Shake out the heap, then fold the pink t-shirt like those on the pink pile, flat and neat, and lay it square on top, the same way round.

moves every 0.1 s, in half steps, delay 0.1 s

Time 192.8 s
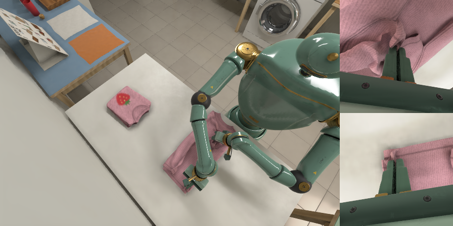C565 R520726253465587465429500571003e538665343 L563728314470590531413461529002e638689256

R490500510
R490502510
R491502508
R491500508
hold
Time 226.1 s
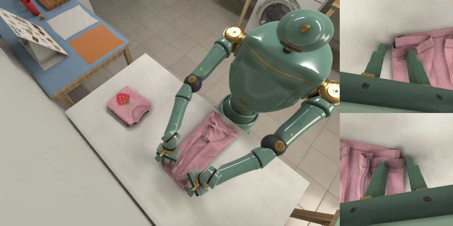C565 R493730280487588454408507539032e530668369 L521732252455588487461494592031e610669291

hold
R503504500502500501490 L500506500500500500494
R503504500500500500490 L499504502
R500504500500500500497 L500504503498498499490
R503504500502500501495 L500506503500498497490
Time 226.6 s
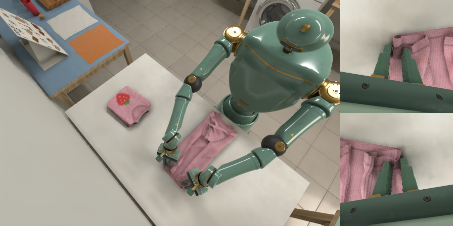C565 R494730280487588454408507539013e530668370 L521732253454588487461493592010e610669290

R503504500502500501493 L500506500
L500504503500500500497
R501504498500500500495 L500504503500500500495
R504504498 L502506501
hold
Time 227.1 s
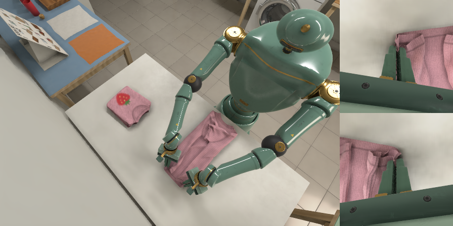C565 R495729279486588454408506539003e530668370 L521732254454588487461493592004e610669290

L500504503
hold
L500504500498500499490
hold
hold
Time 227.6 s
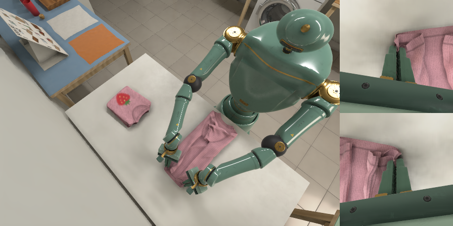C565 R495729279486588454408506539003e530668370 L520732254454588486461494592003e610669290

hold
R506494505503496502500 L506494505498506499500
R513482512504492505500 L514482511496510499500
R523466519501484508500 L524466518493516500500
R527456527500478510500 L531454525490522500500
R530452530498474506500 L533452529493528502500
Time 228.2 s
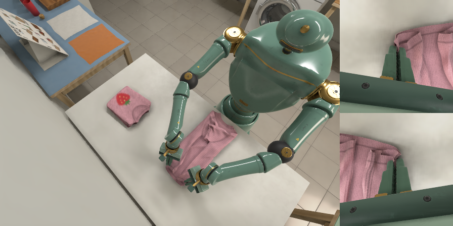C565 R497726281486588454406502534003e524666375 L523728256454588486467497594003e617669283

R532456531499470502500 L533454529498532503500
R532456531497466500500 L533456529499534502500
R532458531497464500500 L533456529498534503500
R532456531496466502500 L532454531499534504500
R532454531494466501500 L532454531499534504500
